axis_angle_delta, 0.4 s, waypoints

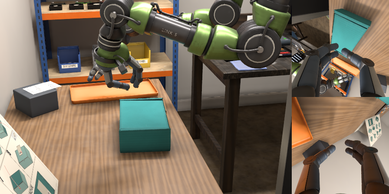R 603 -242 118, 49 71 -51, -45 71 54, 24, tips 0 -21 145, 12 20 147, -12 20 147. L 483 69 198, -39 -37 -84, 88 12 -46, 6, tips 0 11 143, 12 -13 145, -12 -11 145. Base. Camera 513 1135 596, -6 -92 -38, -100 8 -2

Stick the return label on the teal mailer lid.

right position: 5.7 -4.4 1.0; rotation: 0.78 0.34 -0.53 33.9; gripper: 2.3; thumb: 0.0 0.0 0.0; index: 0.0 0.0 0.0; middle: 0.0 0.0 0.0
left position: 1.1 1.3 1.0; rotation: -0.61 0.75 0.27 3.9; gripper: 1.5; thumb: 0.0 0.5 0.2; index: 0.0 -0.2 0.2; middle: 0.0 -0.4 0.1
base: 0.0 0.0 0.0
